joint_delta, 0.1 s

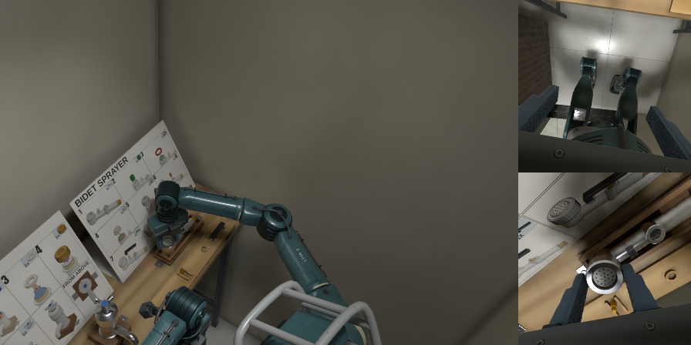R joints 99 31 -90 62 95 -97 49, 586 -231 912, 0 0 -100, -29 -96 0, 45. L joints 135 29 -87 111 136 -97 86, 280 67 1081, 0 0 -100, 0 -100 0, 110. Torso joints 264. Base. Camera 12 428 2116, 31 -64 -71, -82 -55 14

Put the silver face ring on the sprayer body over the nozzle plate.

R495502500503498505501490 B500500500
